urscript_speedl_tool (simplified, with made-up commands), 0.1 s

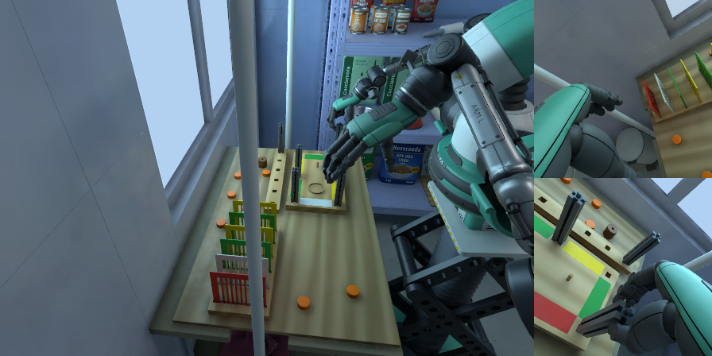R 272 577 1124, 0 100 0, -99 0 14, 19, tips 15 31 124, 24 65 125, 7 65 125, -10 43 56, -22 42 51. L 165 336 491, 0 100 0, 100 0 7, 96, tips 15 12 123, 21 -106 124, 4 -106 125, -13 -107 122, -28 -104 102. Base. Camera 754, -1 59 81, 100 1 0

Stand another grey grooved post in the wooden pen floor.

right: speedl(in_tool([-0.005, -0.002, 0.029, 0.00, 0.00, 0.00]), a=5)
right: rq_move(245)
right: set_thumb([0.000, 0.000, 0.000])
right: set_index([0.000, 0.000, 0.000])
right: set_middle([0.000, 0.000, 0.000])
right: set_ring([0.000, 0.000, 0.000])
right: set_little([0.000, 0.000, 0.000])
left: speedl(in_tool([0.000, 0.000, 0.000, 0.00, 0.00, 0.00]), a=5)
left: rq_move(0)
left: set_thumb([0.000, 0.000, 0.000])
left: set_index([0.000, 0.000, 0.000])
left: set_middle([0.000, 0.000, 0.000])
left: set_ring([0.000, 0.000, 0.000])
left: set_little([0.000, 0.000, 0.000])
set_base([0.000, 0.000, 0.00])
